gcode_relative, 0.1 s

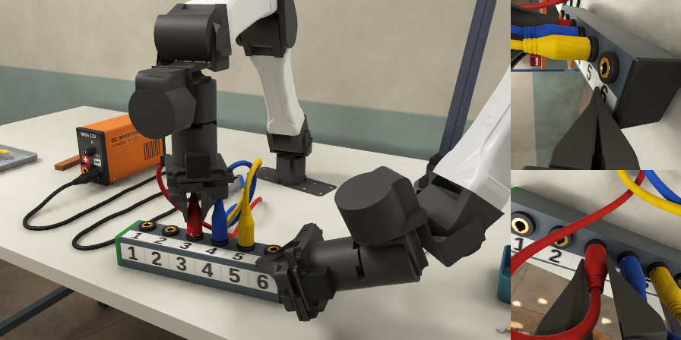R 432 -201 887, 3 1 -100, -78 62 -2, 21. L 427 -77 856, 29 -88 -36, -10 35 -93, 0. Camera 850 261 1179, -72 -60 -34, -64 77 0

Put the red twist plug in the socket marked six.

T1 G91 G1 X-0.2 Y0.0 Z3.7 A0.1 B-0.1 C-1.3 S10.5
